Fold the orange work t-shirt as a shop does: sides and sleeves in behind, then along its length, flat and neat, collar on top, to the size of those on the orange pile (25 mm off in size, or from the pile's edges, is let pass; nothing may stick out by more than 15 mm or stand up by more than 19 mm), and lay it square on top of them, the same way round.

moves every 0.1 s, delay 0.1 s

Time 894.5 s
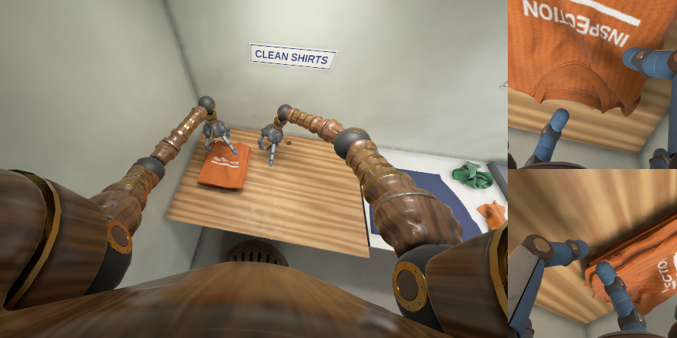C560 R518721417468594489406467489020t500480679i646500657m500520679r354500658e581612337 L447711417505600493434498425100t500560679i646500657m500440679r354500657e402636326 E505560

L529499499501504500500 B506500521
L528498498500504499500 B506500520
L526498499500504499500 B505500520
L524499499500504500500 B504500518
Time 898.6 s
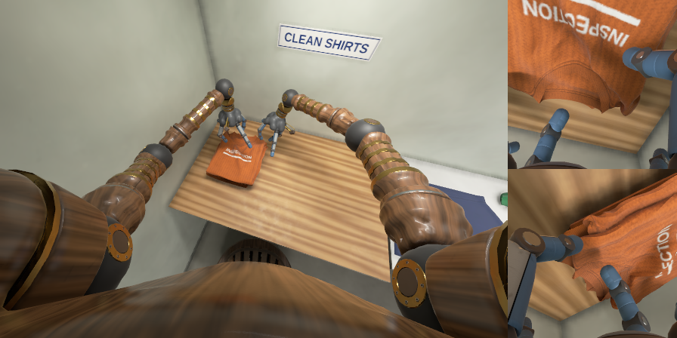C560 R518703421463592487408461491038t500471679i646500657m500528679r354500658e586605339 L470690417504600493425499434100t500560679i646500657m500440679r354500657e409629335 E505560

R500506503500501504500
R499507502500501503500
R500507502499501503500
R500507501499501503500
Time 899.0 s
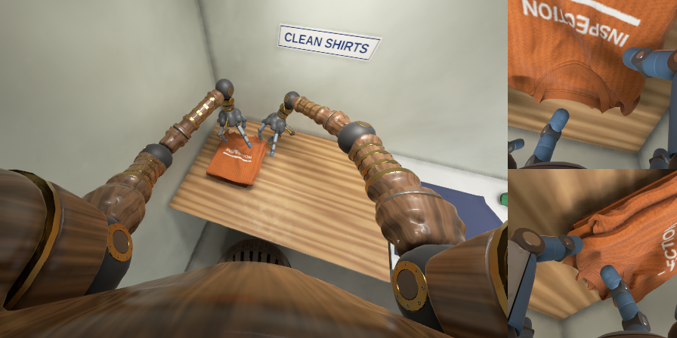C560 R518706423457589486410456492038t500471679i646500657m500528679r354500658e581607339 L470690417504600493425499434100t500560679i646500657m500440679r354500657e409629335 E505560

R499506500499501503500
R499505499500500503500
R499505498500500502500
R499504497500500502500
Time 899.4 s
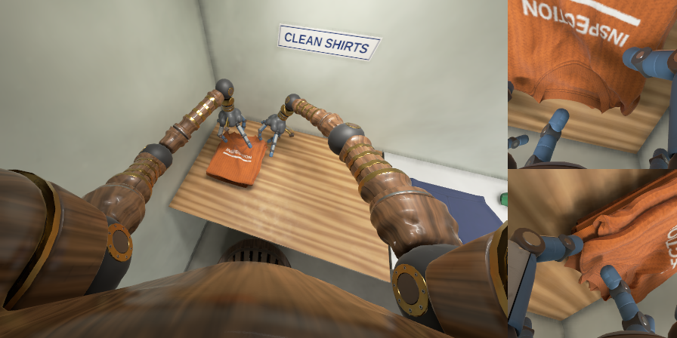C560 R517709424453587485413452494038t500471679i646500657m500529679r354500658e575609339 L470690417504600493425499434100t500560679i646500657m500440679r354500657e409629335 E505560

R499502496
R500500496500501500500
hold
R501498497
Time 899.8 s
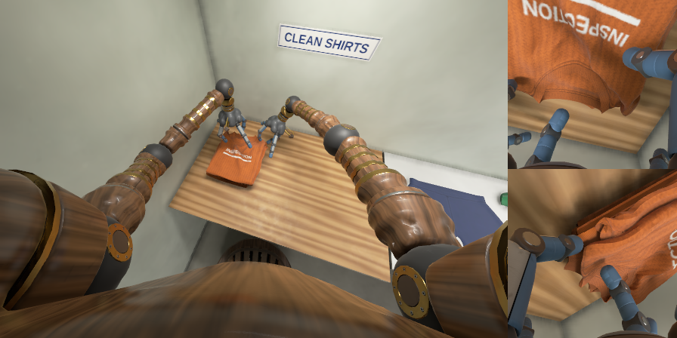C560 R517711424451586485413450494038t500471679i646500657m500529679r354500658e572610339 L470690417504600493425499434100t500560679i646500657m500440679r354500657e409629335 E505560

hold
hold
hold
hold
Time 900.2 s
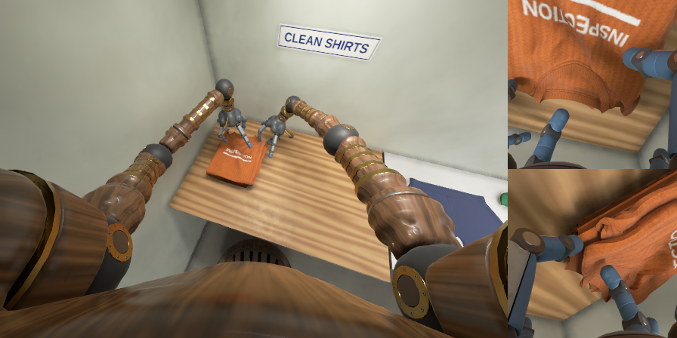C560 R517711424451586485413450495038t500471679i646500657m500529679r354500658e571610339 L470690417504600493425499434100t500560679i646500657m500440679r354500657e409629335 E505560

R501497495
hold
hold
hold
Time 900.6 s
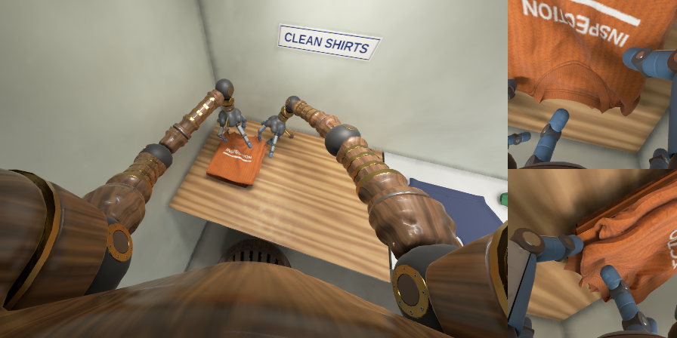C560 R517711424452586485413450495038t500471679i646500657m500529679r354500658e573610339 L470690417504600493425499434100t500560679i646500657m500440679r354500657e409629335 E505560

R497497496
R493498495
R491498495
R491498495
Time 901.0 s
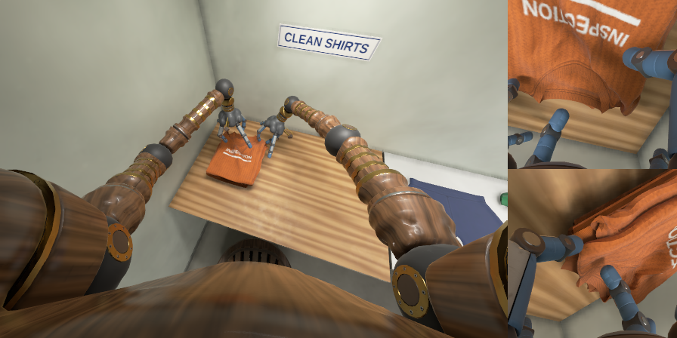C560 R515711423452586485413450495038t500471679i646500657m500529679r354500658e573611339 L470690417504600493425499434100t500560679i646500657m500440679r354500657e409629335 E505560

R492498496
R493498496
R496498496
R499498497
